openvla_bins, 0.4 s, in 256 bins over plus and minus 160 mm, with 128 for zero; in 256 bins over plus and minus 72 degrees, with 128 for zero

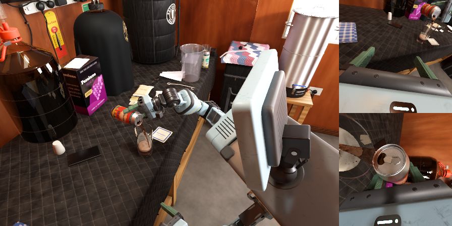R -183 14 964, -92 40 2, -27 -59 -76, 64. L -62 321 636, -61 -13 78, 75 -40 52, 110. Camera 789, 0 -79 -61

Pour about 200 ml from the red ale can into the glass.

128 127 127 129 127 130 134 128 128 128 128 128 128 254
